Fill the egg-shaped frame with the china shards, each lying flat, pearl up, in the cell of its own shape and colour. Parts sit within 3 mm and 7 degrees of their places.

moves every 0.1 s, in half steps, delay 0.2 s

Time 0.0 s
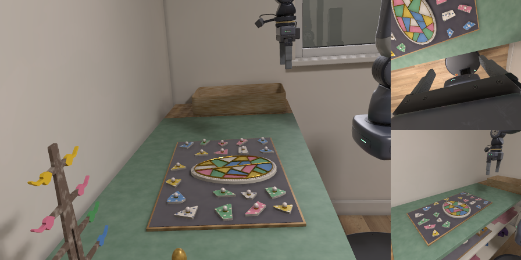C517 R572547570499600500507500600110e653464563

hold
B501504500
B502516500
B503531501
B505544501
B506554501
B507557501
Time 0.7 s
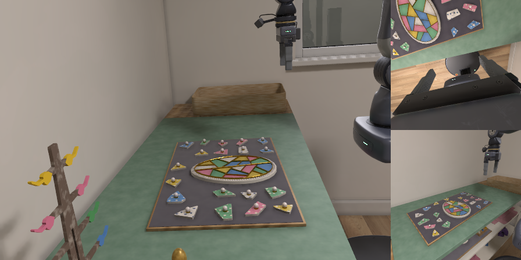C517 R571547561499600500507500600110e652464557

B506554501
B506548500
B504536500
B502522500
hold
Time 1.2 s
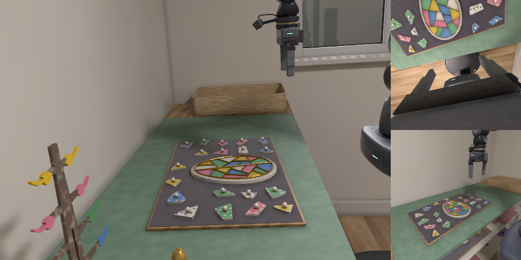C517 R565547532499600501506500600110e647464528

hold
hold
hold
hold
hold
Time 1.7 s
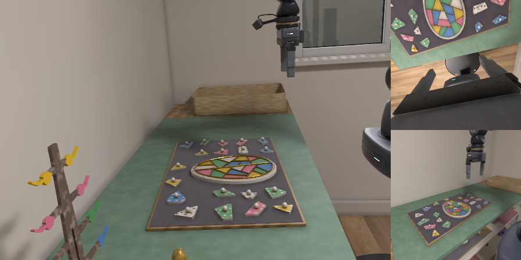C517 R565547529499600500506500600110e646464523

R501500502
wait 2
R497504506500498500460
R492512514500494500460
R478534531500486500460
R467562548500478500460
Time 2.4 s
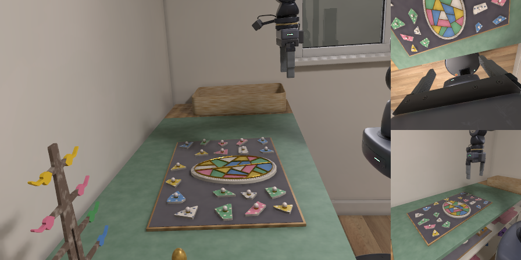C517 R564548530500600500505500600104e646464523

R459590562500472500460
R453610567500470500460
R451618568500470500460
R451618568501470502460
R452620570501468502500
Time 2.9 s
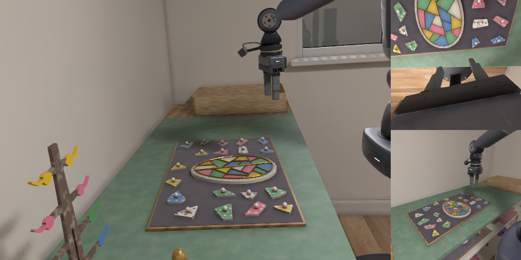C517 R554570544500600500482500598059e628467527

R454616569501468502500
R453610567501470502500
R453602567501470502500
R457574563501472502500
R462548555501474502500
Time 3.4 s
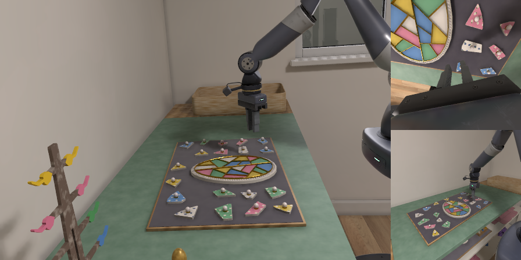C517 R541601563500600500455500589023e601482540

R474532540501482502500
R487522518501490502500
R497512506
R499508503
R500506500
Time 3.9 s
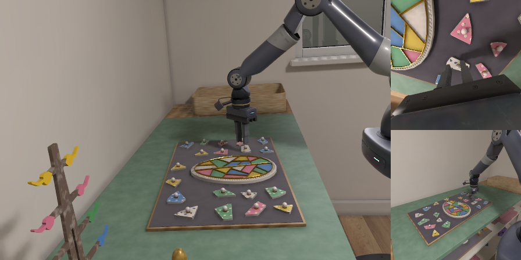C517 R534613573500600500440500580023e590494549

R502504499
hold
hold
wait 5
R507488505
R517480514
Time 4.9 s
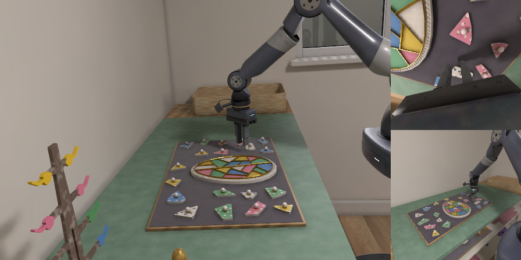C517 R534614573499600500440499580023e589495549

R530482525
R536490532
R530502529
R520512519
R509514509
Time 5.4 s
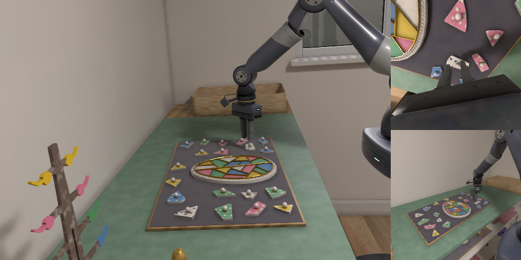C517 R540611579499600500440499580023e593492552

R504510503
hold
R502500499
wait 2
R500512500
R500526500
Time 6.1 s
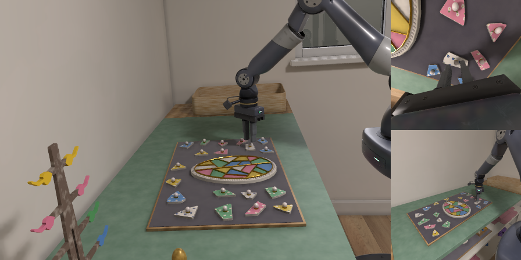C517 R542614581499600500440499580023e593493553

R500524500
R500512500500500500476
R502504499
hold
hold
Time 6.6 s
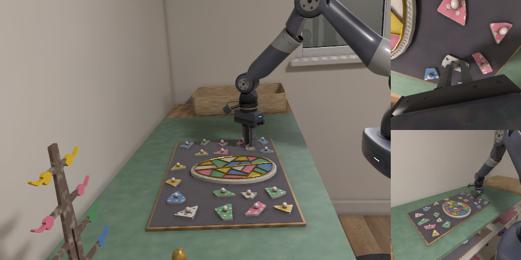C517 R541619581500600500440500580018e591496555

hold
hold
R502496499500502500500
R498478497500504500500
R492458490500508500500
R479450475500522500500
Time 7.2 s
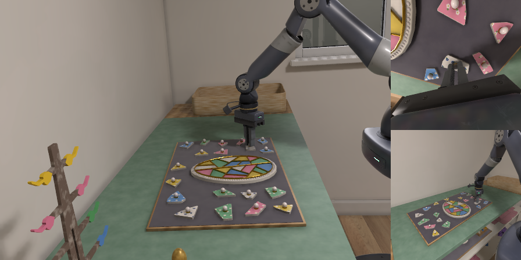C517 R542618581500600500441500581011e591496554

R465458458500538500500
R449472441500552500500
R439486427498564501500
R432496419498572501500
R432498419500574500500
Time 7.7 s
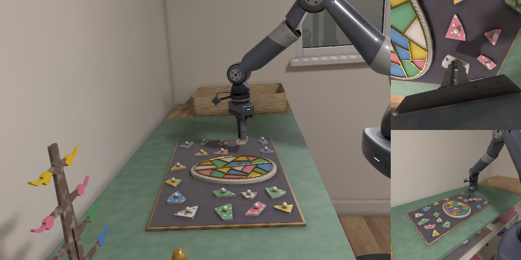C517 R532608570500600500471500596011e591492548

R430498420500574500500
R428498416501574502500
R428500416499576503500
R432498419498574501500
R440500430498564501500
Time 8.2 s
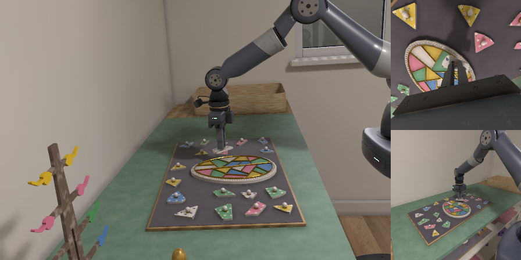C517 R512608547500600501538499592011e582499536

R454506446500550500500
R473514467500532500500
R488518486499514503500
R498514497499504503500
R502508499
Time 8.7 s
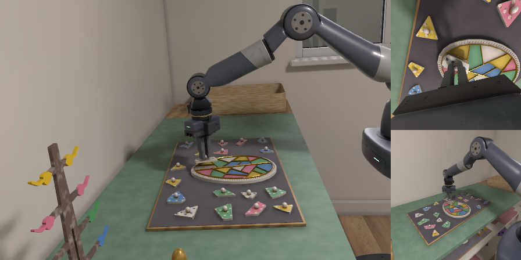C517 R499611533500600500575500566011e574510528

R503506501500500500500
hold
R501500502
hold
hold
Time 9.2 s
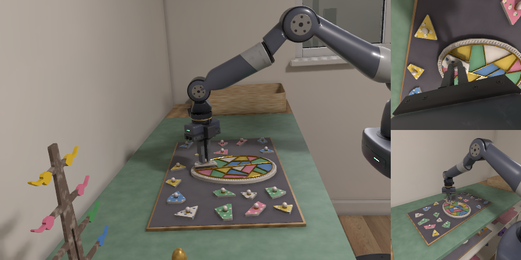C517 R499613532499600500576501565011e573511527

hold
R502504499
R502510499
R502512499
R503510501
R503506501
R501504502500500500513
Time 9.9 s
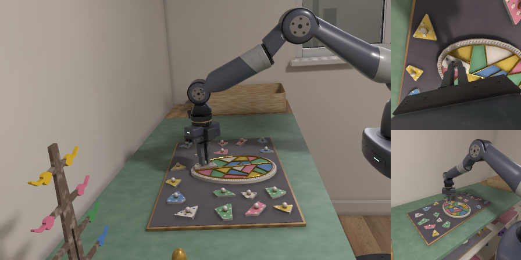C517 R499615532499600500576501565011e572512527

hold
hold
hold
hold
hold
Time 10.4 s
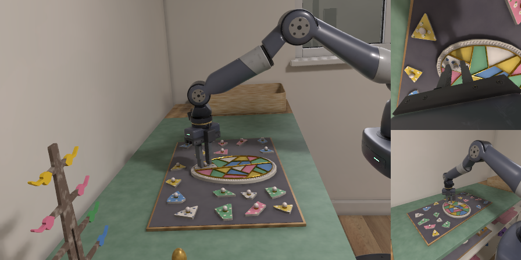C517 R499616532499600500576500565023e572513527

R502486499
R498476501501498502500
R484474509502490503500
R465480519503478505500
R439488530505464509500
R422494537507454512500
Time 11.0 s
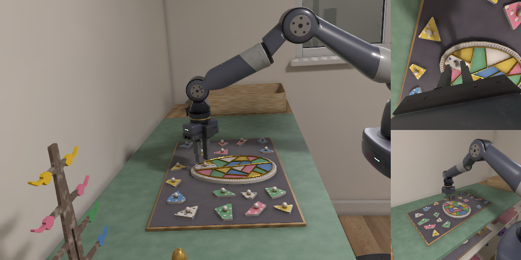C517 R497612533498600501572501569024e572512527

R425498537509456511500
R438500532508464510500
R459508521506476506500
R480514509503488505500
R493514504502496503500
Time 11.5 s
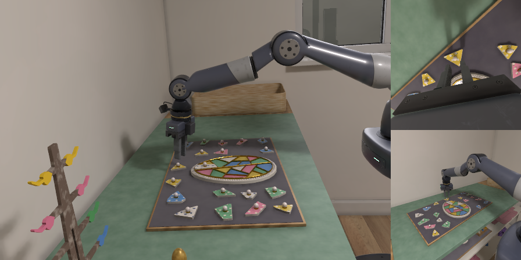C517 R478611542488599505543501590024e566527531

R499508503
hold
R502500499
hold
hold
R503512501
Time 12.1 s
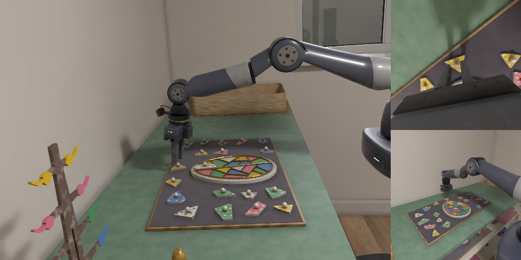C517 R476614543487599506540500592024e565532531

R503524501500498500500
R501522502
R500512500500500500476
hold
hold
hold
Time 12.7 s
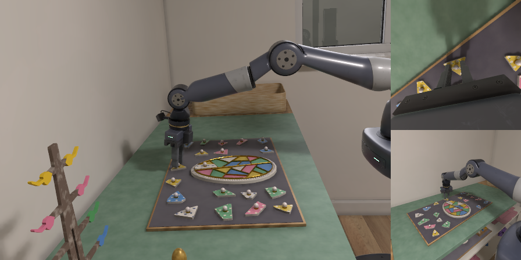C517 R476619543487599506539500592019e564534531

hold
R503500501
R503496501
R506478499500504500500
R516456496500512500500
R535450485500530500500
R557456475500548500500
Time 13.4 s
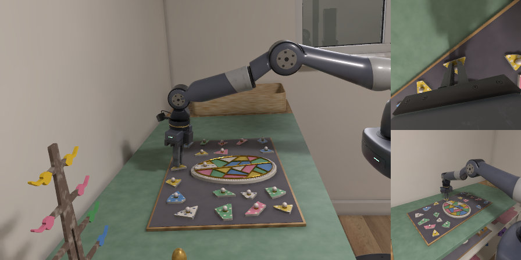C517 R476618543487599506540500592011e565533531

R576470467500564500500
R589484462500574500500
R591496458500578500500
R592498460500578500500
R586502461499572498500
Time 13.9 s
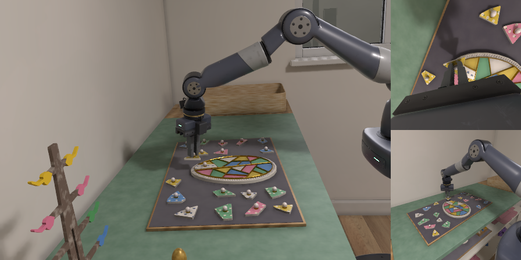C517 R490608537490599510573501568011e573510525

R573506466499562498500
R550514479500544500500
R526518490500522500500
R510516497
R503510501500502500500
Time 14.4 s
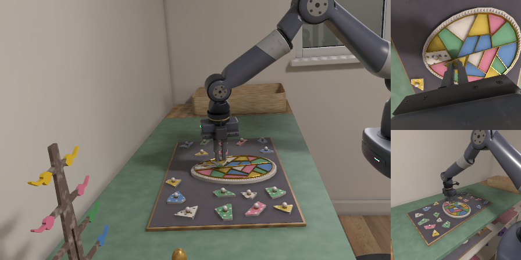C517 R513610526498599514600501508011e580499520

R501504502
hold
R503500501
hold
hold
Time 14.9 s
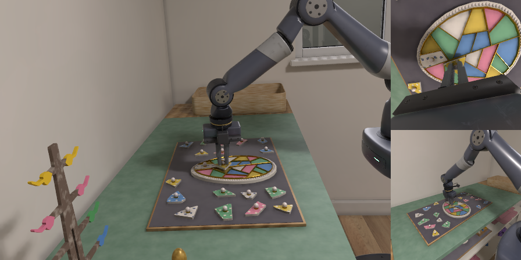C517 R514613525499599514600501504011e580500519

hold
R500504500
R502510499
R503512501
R503510501
R501506502
R501502502498500501513
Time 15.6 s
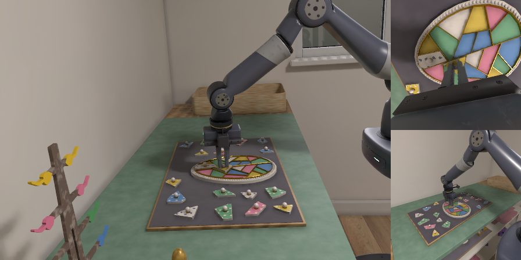C517 R514615525499599514600501504011e579501519

hold
R503500501500500500500
hold
hold
hold
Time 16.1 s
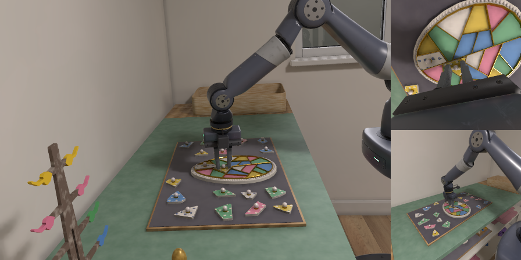C517 R514616525499599514600501504024e578502519

R501486493500496500500
R499474482499488498500
R498472455495472496500
R495480425493454495500
R493488396490438494500
R493496380487428493500
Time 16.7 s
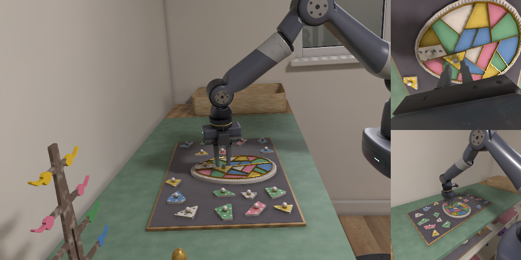C517 R513612520499599513599499515024e580500517

R493500389486434496500
R497504408487446498500
R498508444492464498500
R501514472496482500500
R500514491
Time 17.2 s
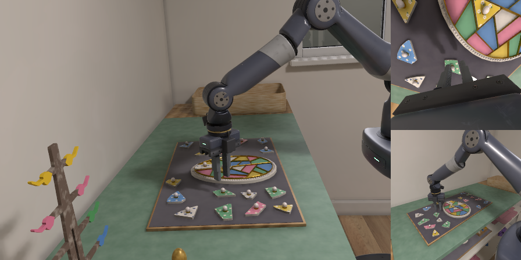C517 R511611492499600502574499567024e579503506

R502508499
hold
hold
hold
hold
